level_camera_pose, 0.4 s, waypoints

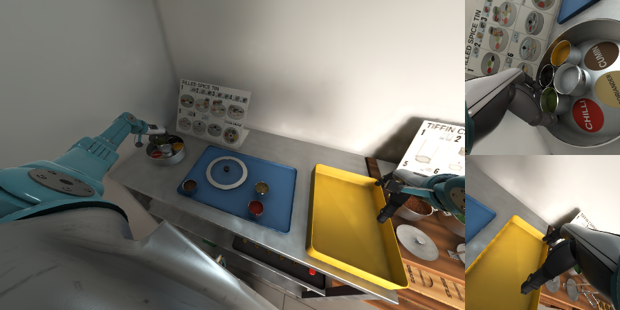R 394 376 197, 0 100 0, 54 0 84, 96, tips 15 -12 123, 21 106 124, 4 106 125. L -388 554 636, -22 94 26, -75 0 -66, 33, tips 15 -13 124, 15 -77 125, 6 -45 63. Base. Head 33 46. Camera 600, 0 72 69, 100 0 0
R598594299500600500554500584096t500500500i500500500m500500500 L403639409478594526425500434033t500500500i500500500m500500500 B500500500 E500500

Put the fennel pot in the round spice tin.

L403639409478594526425500434035t500501500i500498500
